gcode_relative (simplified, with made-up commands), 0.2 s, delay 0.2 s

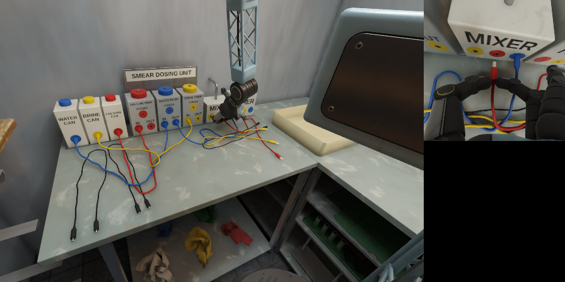R 728 -290 849, 53 -25 -81, -25 -96 13, 7, tips 0 -18 158, 30 112 167, 0 13 161, -30 112 167. Camera 119 391 1332, 59 -58 -56, -67 -74 7

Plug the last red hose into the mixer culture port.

G91 G1 X-0.3 Y-0.1 Z0.2 A-0.1 B-0.3 C-0.3 S0.0
M100 (thumb) 0.0 1.0 -0.4
M100 (middle) 0.0 -1.0 -0.5
